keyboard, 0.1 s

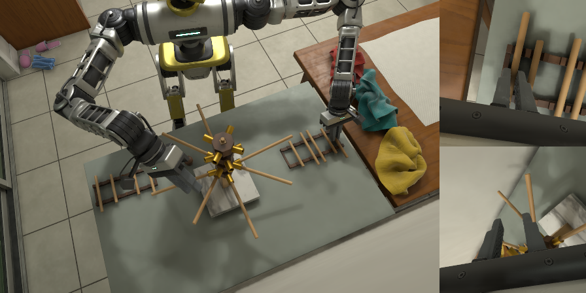R -95 671 199, 58 71 -40, -72 68 16, 30. L 390 984 484, 14 93 -35, -93 0 -37, 9. Base. Camera 1005, -4 91 42, 100 4 0

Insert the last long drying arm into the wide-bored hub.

L> r10 x9
